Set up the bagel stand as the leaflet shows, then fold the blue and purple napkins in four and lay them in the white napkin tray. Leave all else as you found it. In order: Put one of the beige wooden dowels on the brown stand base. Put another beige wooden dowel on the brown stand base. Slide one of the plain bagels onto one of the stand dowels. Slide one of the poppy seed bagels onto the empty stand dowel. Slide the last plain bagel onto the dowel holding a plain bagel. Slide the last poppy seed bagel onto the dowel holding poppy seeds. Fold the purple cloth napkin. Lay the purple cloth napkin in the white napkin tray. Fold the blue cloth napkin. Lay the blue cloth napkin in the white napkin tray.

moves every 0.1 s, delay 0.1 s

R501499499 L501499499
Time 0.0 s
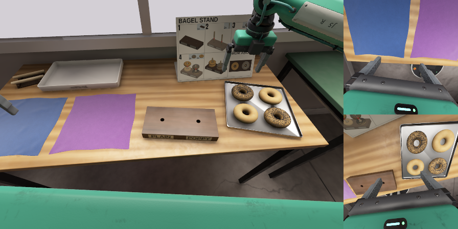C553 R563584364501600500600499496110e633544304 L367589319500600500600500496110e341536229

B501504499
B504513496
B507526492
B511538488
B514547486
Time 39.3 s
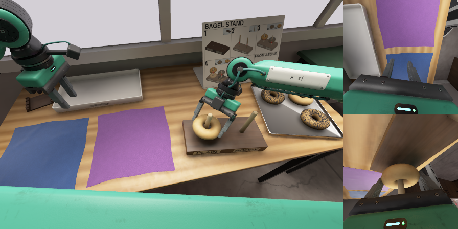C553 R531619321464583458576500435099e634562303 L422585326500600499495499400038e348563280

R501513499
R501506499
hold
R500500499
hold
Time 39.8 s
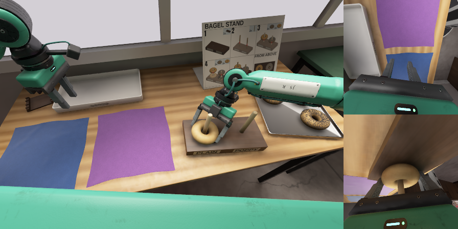C553 R531624321464584459576500435099e634564303 L422585326500600499495499400038e348563280

hold
R500499499500500500511
hold
hold
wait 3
R503493502
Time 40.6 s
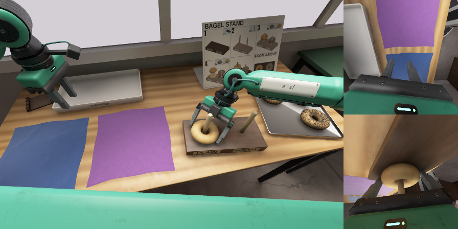C553 R531624321465584459576500435110e634564303 L422585326500600499495499400038e348563280

R504484504500501500500
R505471505500505500500
R507460506500510500500e511480490
R516460506500517500500e519480480
R526469505500521500500e528486467
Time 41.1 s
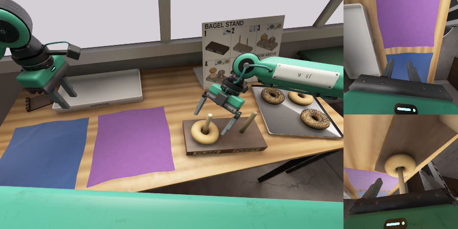C553 R536608324459584465564499424110e640557298 L422586326501600499495499400038e348563280

R541486505500523500500e532494456
R554500506500524500500e536501445
R560507506500524500500e532504440
R562509506500524500500e527503441
R562509507500524500500
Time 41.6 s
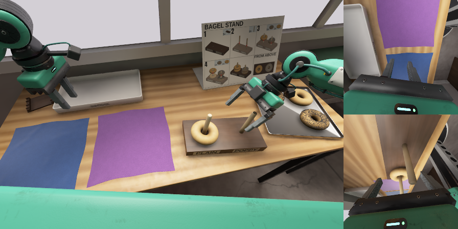C553 R561607328448584485528500404110e654556274 L422586326500600499495499400038e348563280

R562509507500524499500
R563510507500524499500
R563509507500524500500
R563509506501524499500
R563509506500524499500
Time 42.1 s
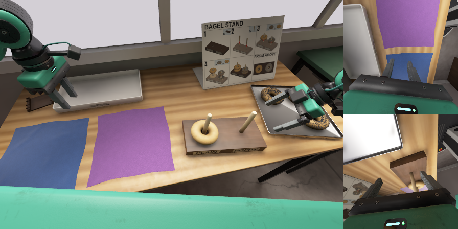C553 R596612333446584510481500402110e663558244 L422586326500600499495499400038e348563280

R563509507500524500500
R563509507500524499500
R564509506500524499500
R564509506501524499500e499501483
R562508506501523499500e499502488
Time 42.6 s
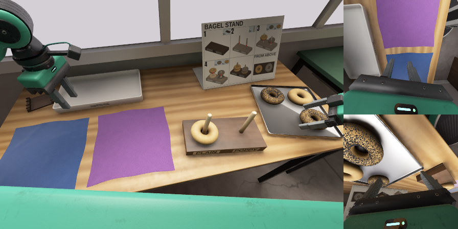C553 R632618337456584533439500421110e663557228 L422586326500600499495499400038e348563281

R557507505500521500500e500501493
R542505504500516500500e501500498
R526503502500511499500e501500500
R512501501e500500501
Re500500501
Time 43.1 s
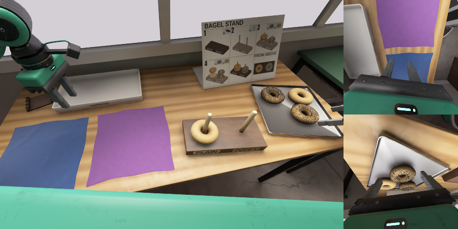C553 R655621339469584545418500443110e663557223 L422585326500600499495499400038e348563281

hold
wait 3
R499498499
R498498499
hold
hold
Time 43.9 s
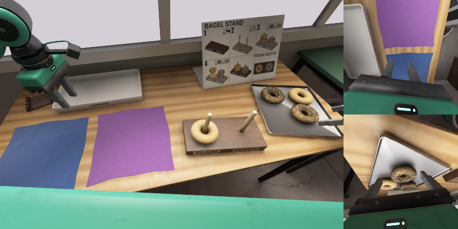C553 R655621340469584545418500443110e663556223 L422585326500600499495499400038e348563281

hold
R496498502500504500500
R492497506501508500500
R487497510501512500500
R484497513500516500500
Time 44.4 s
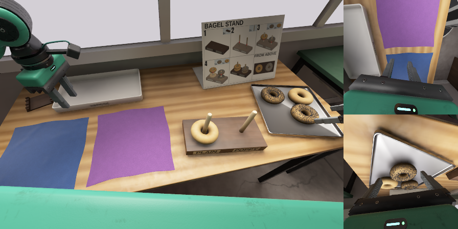C553 R653620342473584548413500450110e663556223 L422585326500600499495499400038e348563281

R486497511500514500500
R490497507500509500500
R495498503500505500500
hold
hold
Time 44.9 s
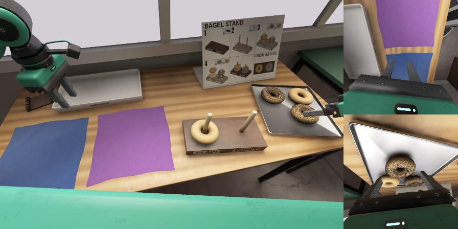C553 R648620346482584551406500467110e663556226 L422585326500600499495499400038e348563281

R499502500
R499506501
R498512503
R497516504500499500500
R497516506
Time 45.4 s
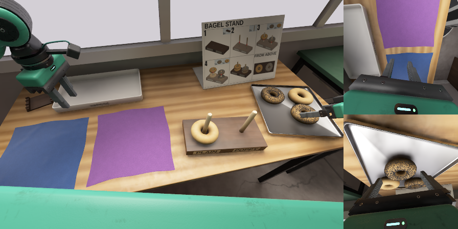C553 R647625348482584551406500467110e663557228 L422585326500600499495499400038e348563281

R497514506
R497510506
R497508506
R498505504
R498503502
